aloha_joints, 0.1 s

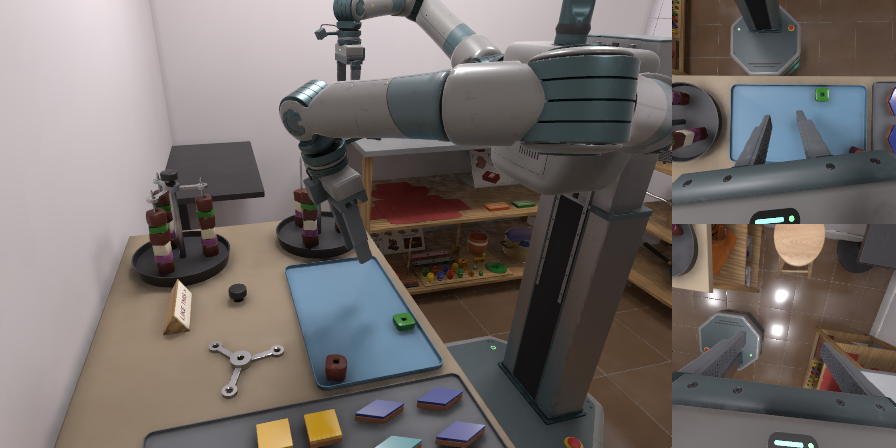R joints -6 114 17 124 -64 85 -142, 408 -444 237, 0 0 -100, 0 -100 0, 128. L joints 104 36 -107 93 -62 89 -118, 569 195 117, -32 -6 -95, -16 99 -1, 42. Torso joints 677. Base. Camera 775 837 496, -23 -87 -44, -97 25 1
[1.819, 0.621, -1.875, 1.621, -1.081, 1.551, -2.061, 0.33, -0.104, 1.993, 0.301, 2.164, -1.120, 1.481, -2.483, 1.00, 0.677, 0.000, 0.000, 0.000]

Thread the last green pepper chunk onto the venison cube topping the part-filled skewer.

[1.796, 0.749, -1.904, 1.762, -1.160, 1.537, -2.152, 0.33, -0.105, 1.993, 0.301, 2.164, -1.121, 1.481, -2.482, 1.00, 0.677, 0.000, 0.000, 0.000]
